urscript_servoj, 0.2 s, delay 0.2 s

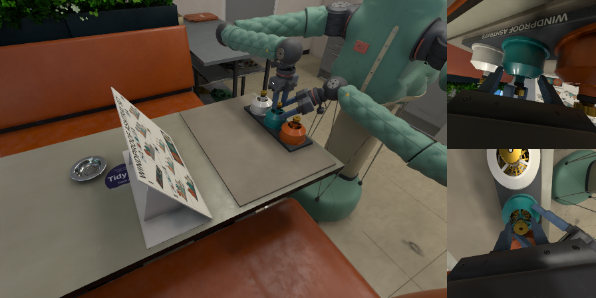R joints 80 40 -79 126 86 -98 -3, 594 -74 867, 0 0 -100, -100 4 0, 37. L joints 64 39 -82 138 25 -65 59, 582 -60 838, 58 -58 -56, 71 71 -1, 74. Torso joints 643. Base. Camera 1242 450 1351, -43 -60 -68, -82 57 1
servoj([1.3910, 0.6993, -1.3759, 2.1945, 1.4951, -1.7149, -0.0590]) # right
rq_move(169) # right
servoj([1.1233, 0.6884, -1.4328, 2.4138, 0.4301, -1.1262, 1.0211]) # left
rq_move(84) # left
set_torso([0.643])
set_base([0.000, 0.000, 0.0000])

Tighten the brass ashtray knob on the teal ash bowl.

servoj([1.4143, 0.7026, -1.3995, 2.1915, 1.5059, -1.6959, -0.9690]) # right
servoj([1.1249, 0.6848, -1.4392, 2.4047, 0.4421, -1.1303, 1.0162]) # left
rq_move(88) # left
set_torso([0.641])
